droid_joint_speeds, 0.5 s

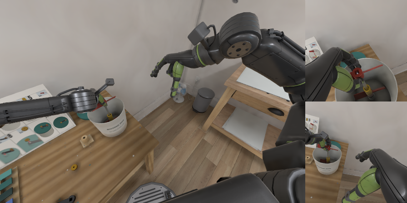R joints 97 65 -63 129 91 -70 60, 394 -136 396, 0 39 -92, 95 28 12, 96, tips 15 -12 123, 24 105 124, 6 106 125, -10 40 66, -22 39 59. L joints 98 39 -105 117 40 -82 122, 537 129 226, 31 -20 -93, -85 -50 -17, 21, tips 15 -27 124, 23 -63 125, 6 -63 125, -10 -43 56, -22 -42 51. Torso joints 472. Base. Camera 102 -21 622, 68 -18 -71, -25 -97 0

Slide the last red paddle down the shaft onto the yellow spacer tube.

[-0.01, 0.00, 0.00, 0.01, -0.01, 0.01, 0.00, 0.00, 0.000, 0.000, 0.000, 0.000, 0.000, 0.000, 0.000, 0.000, 0.000, 0.000, 0.000, 0.000, 0.000, 0.000, 0.000, -0.24, -0.04, -0.13, -0.07, -0.30, 0.08, 0.15, 0.93, 0.000, 0.000, 0.000, 0.000, 0.000, 0.000, 0.000, 0.000, 0.000, 0.000, 0.000, 0.000, 0.000, 0.000, 0.000, 0.004, 0.000, 0.000, 0.000]
